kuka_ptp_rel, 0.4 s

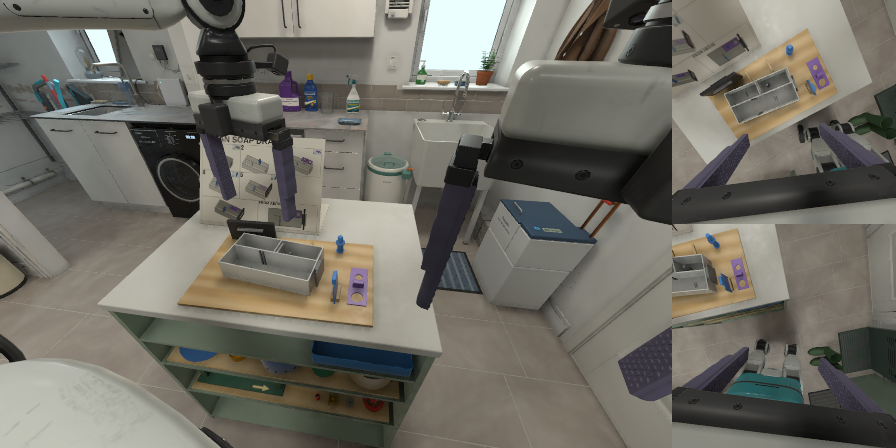R joints 131 20 -87 104 -48 97 -93, 303 -34 325, 0 0 -100, 0 -100 0, 128. L joints -19 128 35 103 127 -91 32, 395 333 280, 0 0 -100, 0 -100 0, 128. Torso joints 373. Base. Camera 147 42 497, 70 38 -60, 48 -88 0

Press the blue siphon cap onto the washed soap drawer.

R: PTP_REL {A1 0.10, A2 -0.09, A3 0.07, A4 0.16, A5 0.09, A6 -0.09, A7 0.24}
L: PTP_REL {A1 0.20, A2 -0.17, A3 -0.05, A4 0.16, A5 -0.05, A6 -0.06, A7 0.04}
SET_base({forward 34.8, left -3.1, turn_left -9.67})
